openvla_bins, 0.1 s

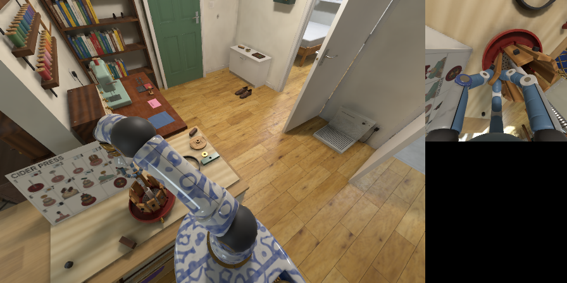R -371 151 771, 15 73 67, 55 50 -66, 10, tips 0 -13 147, 10 8 146, -10 8 146. Base. Camera 855, 0 -66 -75

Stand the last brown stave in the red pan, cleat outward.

133 131 126 135 121 136 0 128 128 128 128 128 128 128 128 128 128 128 128
